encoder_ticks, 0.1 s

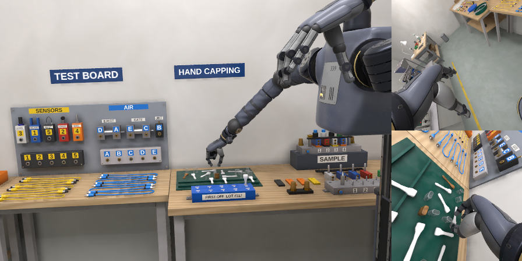R joints 31 84 -77 73 47 -11 42, 401 -690 51, -5 -24 -97, 98 -22 0, 11, tips 15 29 124, 16 65 125, 6 43 75, -10 40 66, -22 39 60. L joints 68 122 -30 139 112 -73 29, 291 365 485, 0 0 -100, -100 0 0, 96, tips 15 12 123, 21 -106 124, 4 -106 125, -13 -107 122, -28 -104 102. Torso joints 807. Base. Camera 519 995 505, -2 -99 -17, -100 2 -4
2403,3007,1168,2875,2578,1926,2522,11,15,29,124,16,65,125,6,43,75,-10,40,66,-22,39,60,2819,3437,1712,3629,3327,1214,2380,96,15,12,123,21,-106,124,4,-106,125,-13,-107,122,-28,-104,102,807,0,0,2048

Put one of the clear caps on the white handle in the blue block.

2380,2987,1183,2853,2540,1936,2564,11,15,29,124,15,65,125,7,44,74,-10,40,67,-21,39,60,2819,3437,1713,3629,3327,1214,2380,96,15,12,123,21,-106,124,4,-106,125,-13,-107,122,-28,-104,102,807,0,0,2048
